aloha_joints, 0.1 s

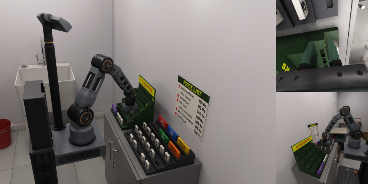R joints -23 24 120 1 36 -67, 417 156 118, 0 1 -100, -100 2 0, 25. Torso joints 523. Base. Camera -90 -1188 978, 35 84 -42, 93 -37 4
[-0.406, 0.422, 2.091, 0.018, 0.623, -1.164, 0.27, 0.523, 0.000, 0.000, 0.000]

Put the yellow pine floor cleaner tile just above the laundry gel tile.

[-0.274, 0.416, 2.063, 0.011, 0.659, -1.291, 0.26, 0.523, 0.000, 0.000, 0.001]
